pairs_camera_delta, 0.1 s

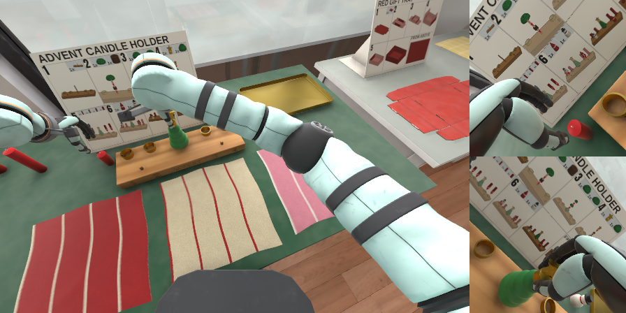R -184 -99 495, -1 56 83, -37 -77 52, 15, tips 12 24 104, 17 51 105, 3 52 105. L -418 -40 497, 0 56 83, 28 79 -54, 43, tips 13 -12 105, 18 -67 106, 3 -67 105. Base. Head 0 42. Camera 497, 0 -56 -83

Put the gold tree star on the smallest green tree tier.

R: position x=+0 y=+0 z=+0 grip=-15 thumb thumb_x=+2 thumb_y=+14 thumb_z=-5 index index_x=+0 index_y=-9 index_z=-3 middle middle_x=+0 middle_y=-5 middle_z=-2 | L: position x=+0 y=+0 z=+0 grip=+1 thumb thumb_x=+0 thumb_y=+1 thumb_z=+0 index index_x=+0 index_y=+0 index_z=+0 middle middle_x=+0 middle_y=+0 middle_z=+0 | base forward=+0 left=+0 turn_left=+0.0
